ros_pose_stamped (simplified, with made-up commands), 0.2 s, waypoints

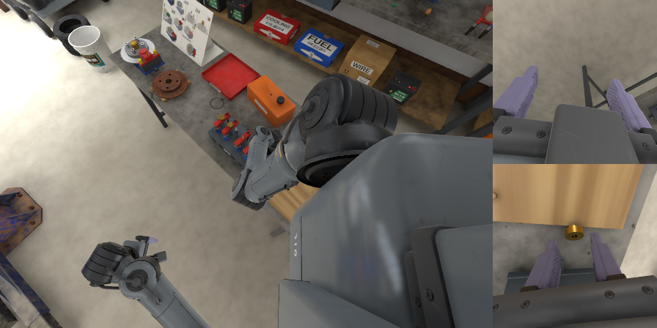R 103 -424 51, 10 25 -96, 33 90 27, 41. L 463 -8 302, 0 0 -100, 0 -100 0, 94. Base. Head -85 68. Camera 165 -57 1020, 3 -37 -93, -100 -9 0
right_pose: {position: {x: 0.1033, y: -0.4241, z: 0.0515}, orientation: {x: 0.175, y: 0.975, z: 0.134, w: 0.026}}
right_gripper: {position: 0.0409}
left_pose: {position: {x: 0.4630, y: -0.0075, z: 0.3016}, orientation: {x: -1.000, y: 0.000, z: 0.000, w: 0.000}}
left_gripper: {position: 0.0940}
base: {forward: 0.0000, left: 0.0000, turn_left: 0.000}
head: {pan: -1.484, tilt: 1.186}

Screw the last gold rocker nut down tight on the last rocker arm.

right_pose: {position: {x: 0.1049, y: -0.4181, z: 0.0278}, orientation: {x: 0.176, y: 0.975, z: 0.134, w: 0.026}}
base: {forward: -0.0002, left: -0.0001, turn_left: 0.000}
